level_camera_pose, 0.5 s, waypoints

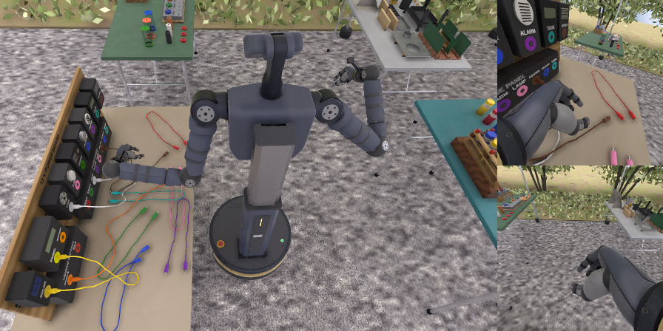R 485 940 1165, -51 85 15, 27 0 96, 13, tips 15 27 124, 16 67 126, 6 43 74, -10 40 66, -22 39 60. L -450 1144 836, 52 70 49, 68 0 -73, 14, tips 15 -27 124, 15 -67 126, 6 -43 74, -10 -40 66, -21 -39 60. Base. Camera 2057, 5 82 56, 100 -6 0
R621735541449585515527500596013t500500500i500500500m500500500r500500500l500500500 L387786459552570549568500427014t500500500i500500500m500500500r500500500l500500500 B500500500

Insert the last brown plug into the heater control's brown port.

Ri500500499 L397808477568571517524500403013i500501499l501500499
